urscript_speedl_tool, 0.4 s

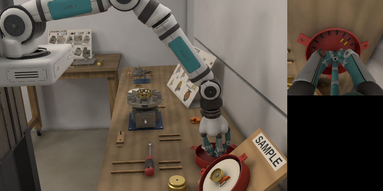R 242 569 948, 13 99 2, 70 -8 -71, 9, tips 0 -13 146, 12 -4 146, 7 10 146, -8 10 146, -13 -4 146. Base. Camera 1446, -1 34 94, 100 4 0

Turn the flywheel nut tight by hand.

speedl(in_tool([0.005, 0.060, 0.006, 0.00, 0.01, -0.14]), a=5)
rq_move(255)
set_thumb([0.000, 0.000, 0.000])
set_index([0.000, 0.000, 0.000])
set_middle([0.000, 0.000, 0.000])
set_ring([0.000, 0.000, 0.000])
set_little([0.000, 0.000, 0.000])
set_base([0.000, 0.000, 0.000])
